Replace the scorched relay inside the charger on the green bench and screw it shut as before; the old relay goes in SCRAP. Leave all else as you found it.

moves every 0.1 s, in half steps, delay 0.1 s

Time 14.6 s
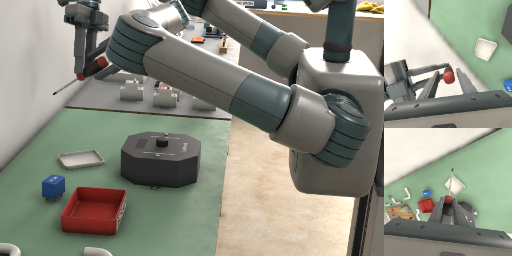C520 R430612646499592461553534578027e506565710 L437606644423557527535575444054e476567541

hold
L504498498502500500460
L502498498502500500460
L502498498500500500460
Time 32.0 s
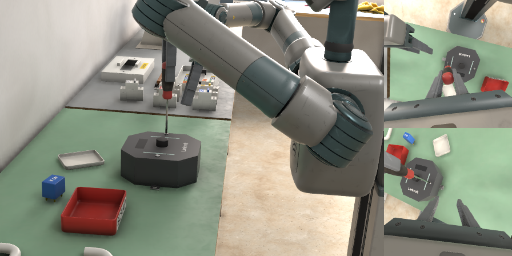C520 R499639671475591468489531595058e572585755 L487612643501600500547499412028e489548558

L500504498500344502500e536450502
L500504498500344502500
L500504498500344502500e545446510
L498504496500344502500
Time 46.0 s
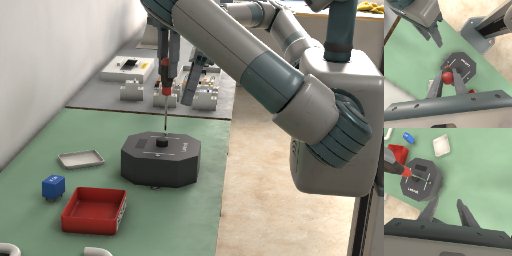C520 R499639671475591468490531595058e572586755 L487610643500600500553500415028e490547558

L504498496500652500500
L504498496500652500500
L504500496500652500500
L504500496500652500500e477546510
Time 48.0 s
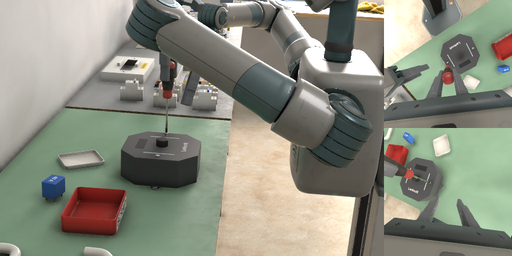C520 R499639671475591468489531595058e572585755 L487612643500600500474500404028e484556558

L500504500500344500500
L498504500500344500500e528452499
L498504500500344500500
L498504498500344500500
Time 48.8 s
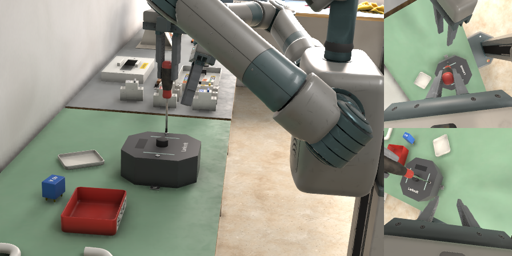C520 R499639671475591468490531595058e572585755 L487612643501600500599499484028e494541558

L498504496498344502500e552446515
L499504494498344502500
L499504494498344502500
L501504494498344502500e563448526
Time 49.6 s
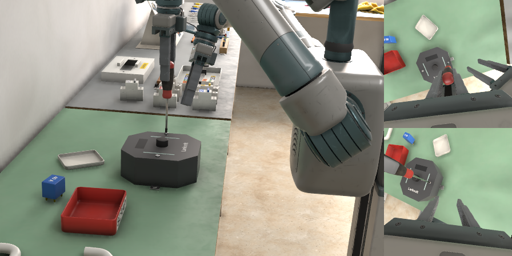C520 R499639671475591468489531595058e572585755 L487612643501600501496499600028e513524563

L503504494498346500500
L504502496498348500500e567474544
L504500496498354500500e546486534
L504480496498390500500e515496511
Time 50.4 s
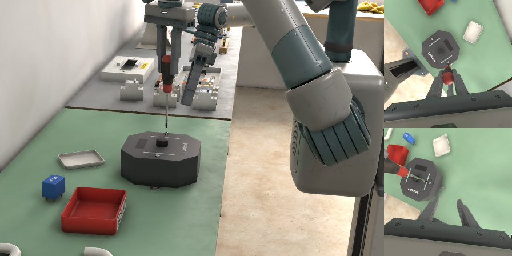C520 R499639671476591468490531595058e572585755 L487606642500600500414500550028e522519566

hold
hold
hold
hold
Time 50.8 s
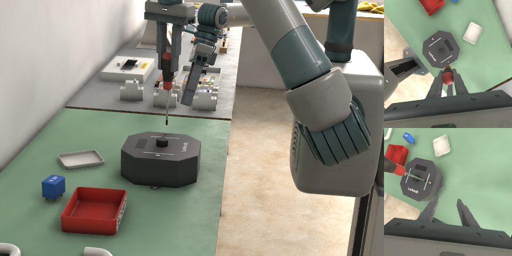C520 R499639671475591468490531595058e572585755 L487605642500600500413500550028e522519566

hold
L500498496
hold
L500500496
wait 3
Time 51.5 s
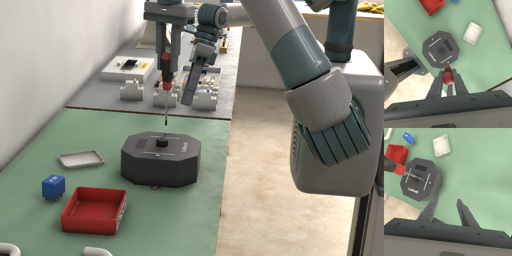C520 R499639671475591468490531595058e572585755 L487606642500600500413500550028e522519566

L501484468500512500500e476502462
L496472440500526500500e465498429
L493470410502536500500
L490480396502542500500
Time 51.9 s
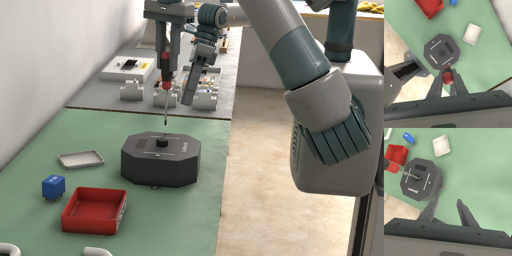C520 R499639671475591467490531595058e572585755 L486603635500600500419500559028e518518557

L491490392500544500500
L491496392500546500500
L492498394498546500500
L492500394500546500500
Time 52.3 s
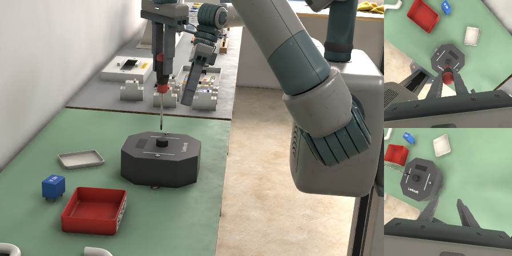C520 R499639671475591467490531595058e573586755 L484602617500600501438499579028e514518540

L492508402500542500500
L494516414500542500500
L497516444498568500500
L499512470498602500500
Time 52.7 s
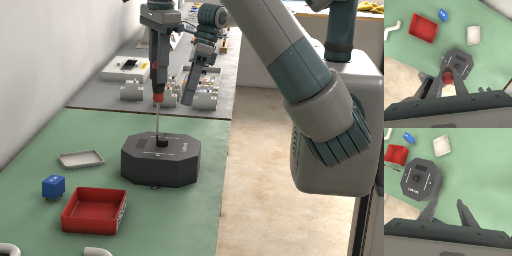C520 R499639671475591468489531595058e573586755 L482604605500600501458499591028e510520525

L499506490498630500500e439556474
L500504498500642500500e438560478
L500502500502646500500
L502500500502648500500
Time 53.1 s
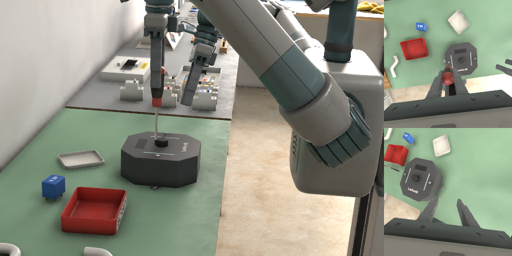C520 R499639671475591468490531595058e573586755 L482605604500600500539500592028e501529521

L502502500502648500500
L502502500500648500500e445564495
L502502500500648500500
L504502502500648500500e460552502
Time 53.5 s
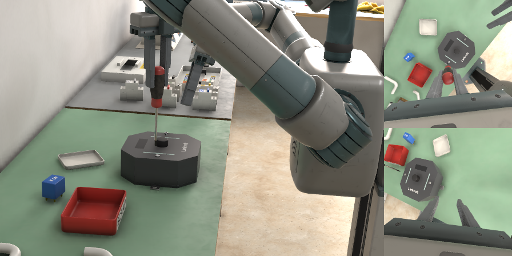C520 R499639671475591468490531595058e573586755 L482606604500600500594500535028e492539519

L506502499500646500500e466546503
L506502499500642500500
L506502497500640500500
L504502498500642500500e465556507
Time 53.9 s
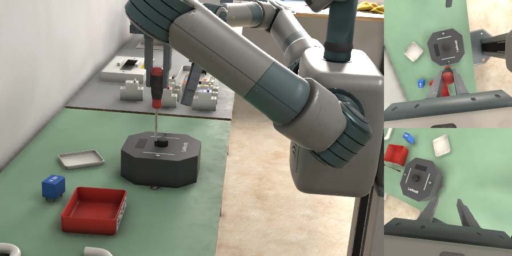C520 R499639671475591468490531595058e573586755 L482606604500600500594500467028e487547520

L504502498500646500500
L504502498500648500500
L506502497500650500500e467558511
L504502498500648500500
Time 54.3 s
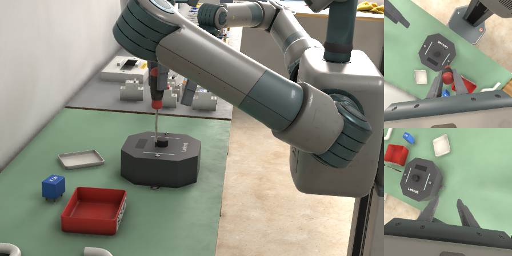C520 R499639671475591468490531595058e573586755 L483607604500600500542500409028e481556521

L504502496500648500500
L504502496500646500500e473556515
L504502496500612500500
L502500496500568500500
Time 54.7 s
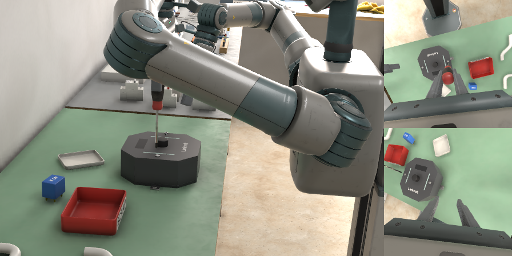C520 R499639671475591468490531595058e573586755 L483607604500600500466500406028e477564523

hold
hold
hold
hold
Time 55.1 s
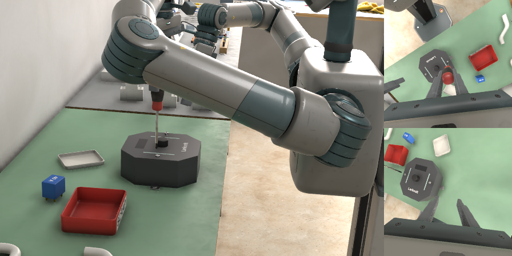C520 R499639671475591468490531595058e573586755 L483608604500600500454500411028e476566523

L506510499e505490493
L510522499e509482489
L510526497e507486489
L508522497e501496492
L504518498
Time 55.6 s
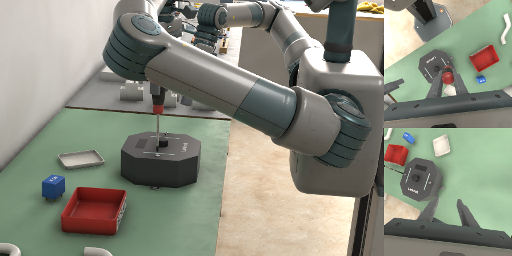C520 R499639671475591468490531595058e573586755 L484611604500600500454500411028e478563522

L502516498
hold
hold
L502508498502502500500
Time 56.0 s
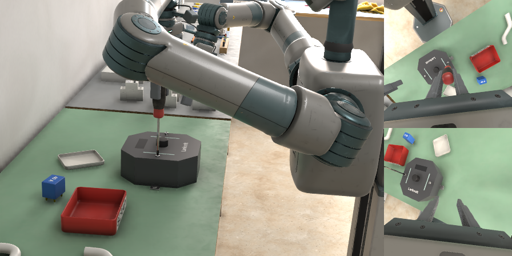C520 R499639671475591468489531595058e573585755 L484612604500600500454500411028e477564522

hold
hold
hold
L502508500500454500500
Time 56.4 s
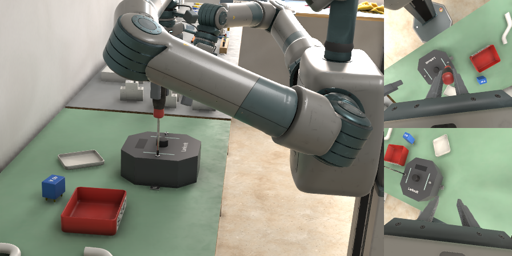C520 R499639671475591468489531595058e573586755 L484612604500600500454500411028e477564521

L502506500500406500500
L500506500500366500500e521458492
L500504500502352500500
L500504500502348500500e529446491
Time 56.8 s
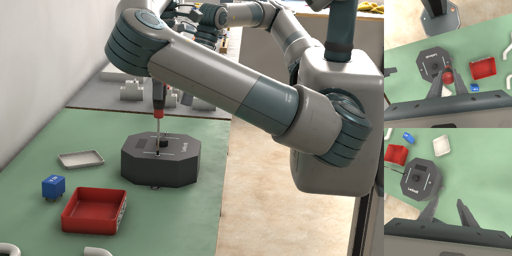C520 R499639671475591468490531595058e573586755 L484613604500600500499500400028e480558520

L500504500500348500500
L500504500500346500500
L500504500500346500500e534442499
L500504498500346500500
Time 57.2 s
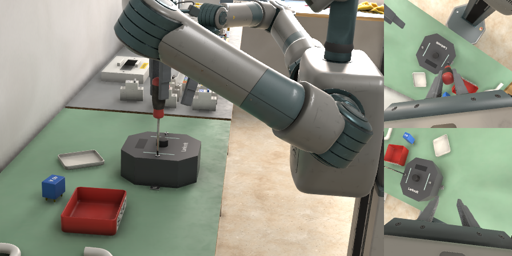C520 R499639671475591468489531595058e573586755 L483613604501600500573499432028e485549520

L500504498500346502500
L500504496500346502500e543440506
L500504496500346500500
L500504496500346500500e549438511
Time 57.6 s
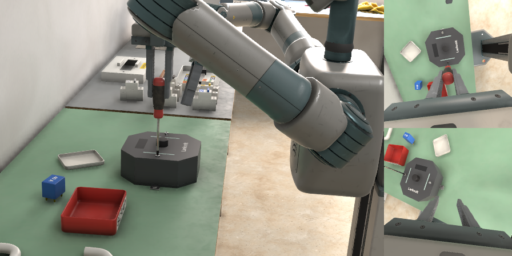C520 R499639671475591468490531595058e573586755 L483612604500600500598500519028e492540519

L500504496500346500500
L500504496498346500500
L502504496498346500500e557436527
L502504496498346500500
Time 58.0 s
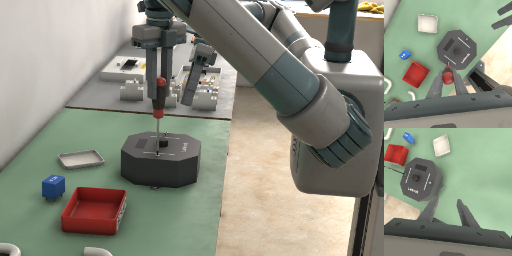C520 R499639671475591468490531595058e573586755 L483612604501600500551499586028e500530522

L504504496498346500500
L504504496498346500500e570438541
L504504496498346500500
L504502496498346500500
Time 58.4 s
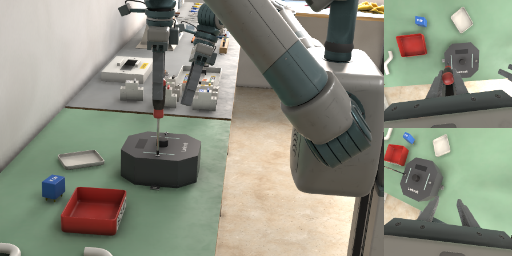C520 R499639671476591468490531595058e573586755 L483612604500600501481499598028e511520527

L504500496498354500500
L504490496498392500500
L504482498498444500500e519488514
L502478498498520500500e474516480
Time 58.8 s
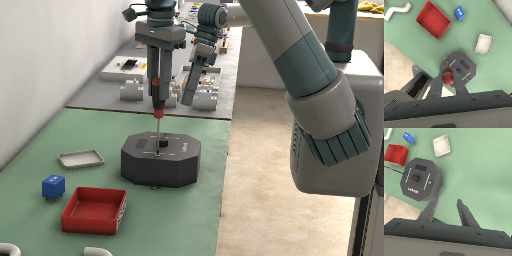C520 R499639671476591468490531595058e572586755 L483612604500600500419500559028e520513533

L500482498500584500500
L500492498502626500500
L498498498502644500500
L500498500500650500500
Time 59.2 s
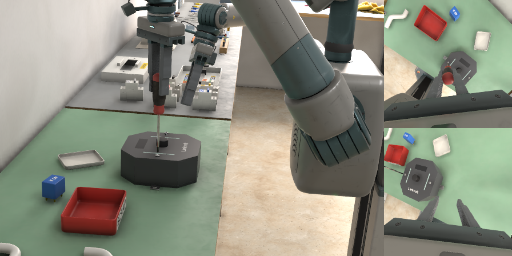C520 R499639671475591468490531595058e572585755 L483610604500600500452500587028e510520526

L502498500500652500500e429564471
L502498500500652500500
L502500500502652500500
L502500500502652500500e440566482
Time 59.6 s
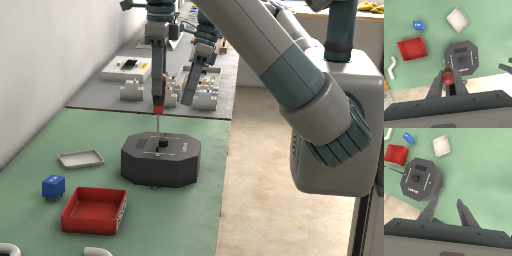C520 R499639671475591468490531595058e573586755 L483610604500600500542500591028e500530521

L502500500502652500500
L504500500500652500500
L504500500500652500500e451564495
L504500500500648500500
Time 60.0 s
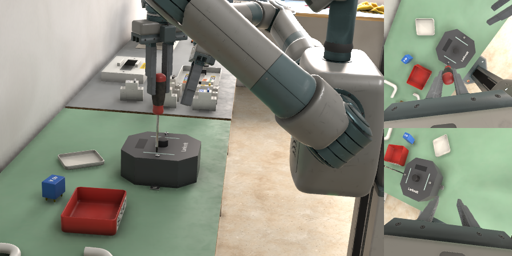C520 R499639671475591468490531595058e573586755 L483610604500600500595500530028e491540520

L504500498500644500500e464550500
L504500498500644500500e470546501
L504500498500646500500
L504500498500650500500e466554505
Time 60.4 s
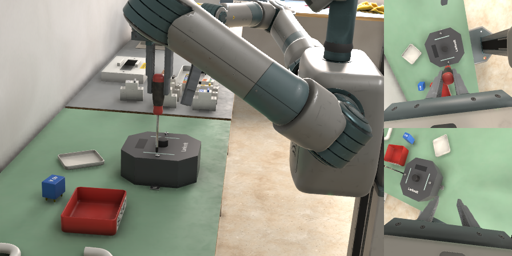C520 R499639671475591468490531595058e573586755 L483610604500600500588500452028e486548519

L504500498500650500500
L504500496500652500500
L506500495500652500500e469558511
L504500496500652500500
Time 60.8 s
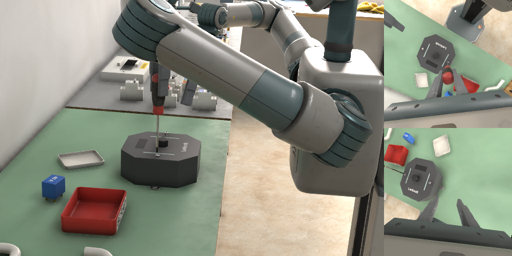C520 R499639671475591468490531595058e573586755 L484611604500600500524500403028e480558520

L504500496500650500500e475552512
L504508496500628500500e485532508
L502516496500598500500e498504498
L502516496500560500500e505488493
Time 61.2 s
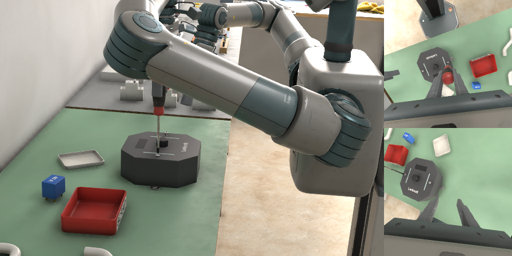C520 R499639671475591468490531595058e573586755 L484612604500600500453500412028e478563521

hold
hold
hold
L502504500500500500500
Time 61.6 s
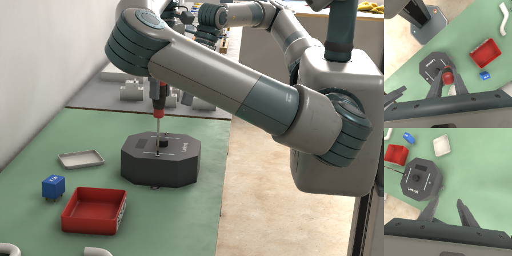C520 R499639671475591468489531595058e573586755 L484612604500600500441500419028e479561520

hold
L502504500500482500500
L502504500500440500500
L502506500500396500500e517468492
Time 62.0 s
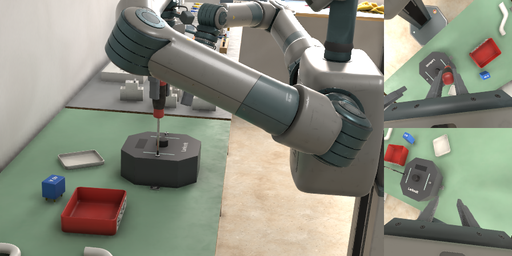C520 R499639671475591468490531595058e573585755 L484612604500600500448500414028e479560521

L502506500502364500500
L500504500502350500500
L500504500500346500500e530446495
L498504500500344500500
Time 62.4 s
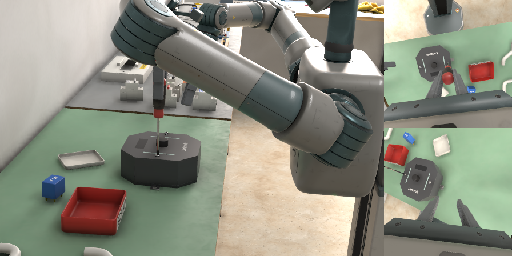C520 R499639671475591468489531595058e573586755 L484612604500600500511500401028e483553520

L500504500500344500500e536440500
L500506500500344502500
L500506498500344502500e543440504
L498506498500344502500
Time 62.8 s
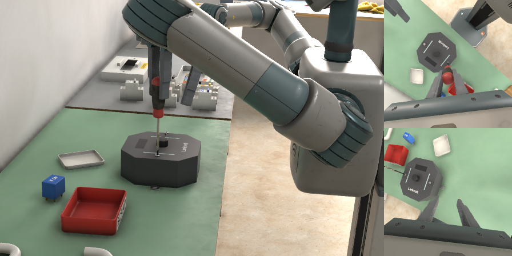C520 R499639671475591468489531595058e573586755 L483612604501600500587499450028e489543520

L498506498500344502500e547438509
L498506496500346502500
L498506496500346502500e554436517
L500506496500344502500
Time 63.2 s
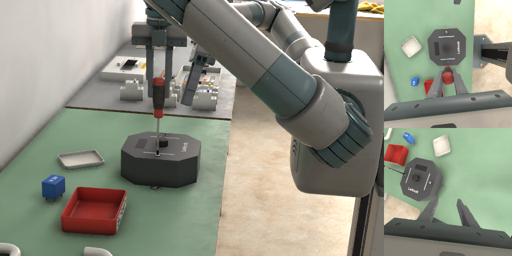C520 R499639671475591468489531595058e573586755 L483612604501600500595499531028e497533521

L500506496500344502500
L500506496498344502500e566436534
L500506496498344502500
L502504496498344502500
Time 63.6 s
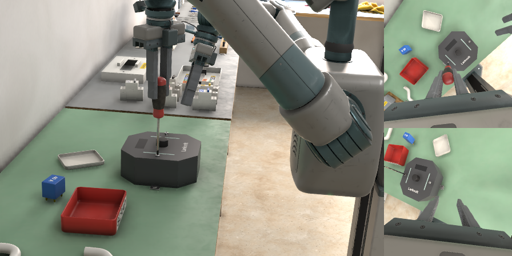C520 R499639671475591468489531595058e572586755 L483612604501600500550499586028e506523525

L502504496498344502500e575440551
L501504494498344502500
L501502494498344500500
L504498496498362500500
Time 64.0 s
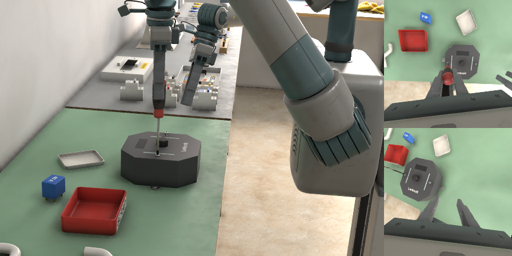C520 R499639671475591468490531595058e572585755 L483612604501600501459500591028e518514532

L504488496498404500500
L504482498498466500500e504498502
L502480498498540500500e445534455
L500484498500598500500
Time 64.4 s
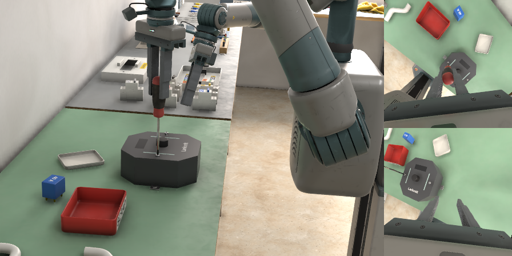C520 R499639671475591468490531595058e572585755 L484610604500600499432501574028e522512534

L496492496502634500500
L496496498502646500500
L500498500502650500500
L502500502502652500500e428564467
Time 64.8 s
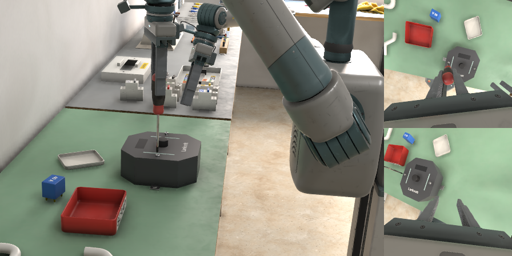C520 R499639671475591468490531595058e573586755 L483610604500600500501500600028e508523525

L502500500502652500500
L502500500502652500500
L502500498500652500500
L504500500500652500500e443564490
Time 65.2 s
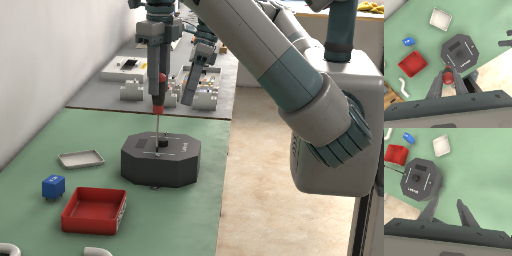C520 R499639671475591468490531595058e573586755 L483610604500600500568500573028e497533521

L504500500500652500500
L504500500500652500500
L504500498500652500500e453564497
L504500498500650500500e464552500
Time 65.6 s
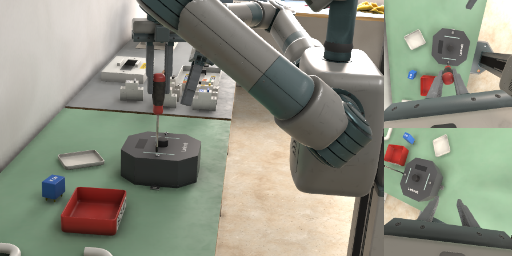C520 R499639671475591468489531595058e573586755 L483610604500600500600500499028e489543519

L504500498500646500500e470544501
L506500497500644500500
L506500497500644500500e468552503
L504500498500648500500
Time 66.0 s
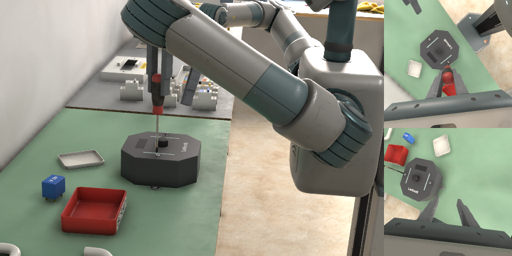C520 R499639671475591468489531595058e573586755 L483610604500600500568500427028e484550519

L504500496500650500500
L504500496500652500500e469560511
L504500496500652500500
L502502496500646500500e477548510
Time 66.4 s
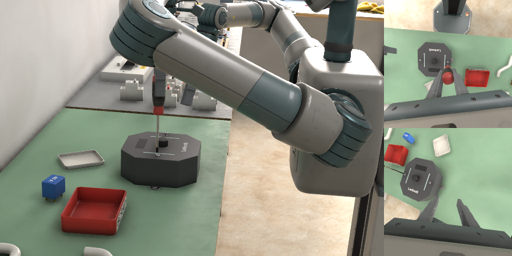C520 R499639671475591468490531595058e573586755 L484611604500600500482500402028e479559520

L502510496500620500500e488524505
L502516496500586500500e496508500
L502514496500550500500
hold
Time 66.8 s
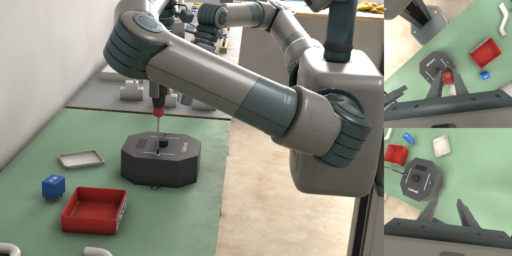C520 R499639671475591468489531595058e573586755 L484612604500600500433500426028e478562521

hold
hold
hold
L502506498500492502500
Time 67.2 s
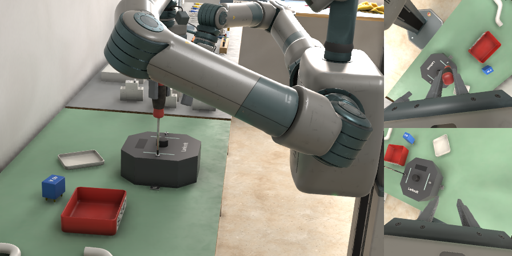C520 R499639671475591468489531595058e573586755 L484612604500600500430500429028e478562521

L504506500500452502500
L502506500500406500500e514470497
L502506500500370500500
L500506500500352500500
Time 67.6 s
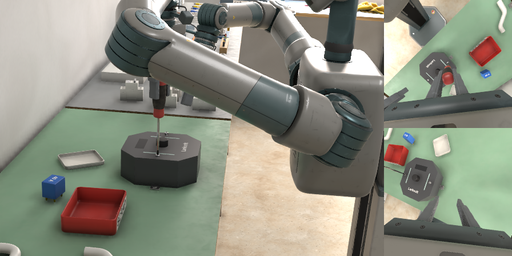C520 R499639671475591468489531595058e573586755 L484612604500600500461500408028e480558520

L500506500500348500500e530446495
L500506500500346500500
L500506500500344500500
L500506500500344502500e536442500
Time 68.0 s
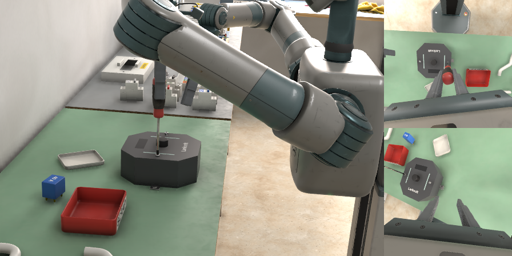C520 R499639671475591468490531595058e573586755 L484612604500600500531500405028e485550519

L498506500500344502500
L498506498500344502500e543438504
L498506498500344502500
L498506498500344502500e549436509
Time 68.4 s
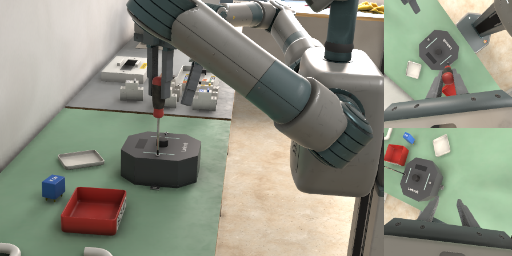C520 R499639671475591468489531595058e573586755 L483612604501600500595499469028e491540520

L498506496500344502500
L498506496500344502500e556436517
L500506496500344502500
L500506496500346502500
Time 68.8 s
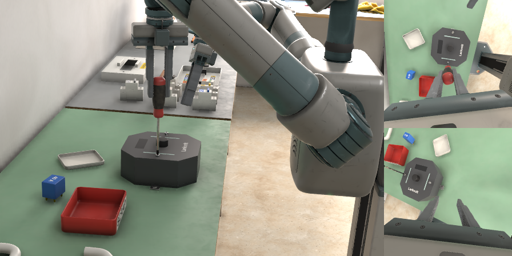C520 R499639671475591468489531595058e573586755 L483612604501600500591499541028e499530522

L500506496498346502500e566436534
L499506494498344502500
L501504494498344502500
L501504494498344502500e575440551
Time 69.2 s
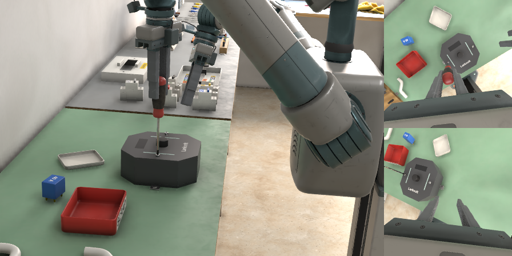C520 R499639671475591468489531595058e572586755 L483612604501600500531499595028e510521526

L502502496498344502500
L502500496498352500500
L502492496498390500500
L502482496498444502500e521488514
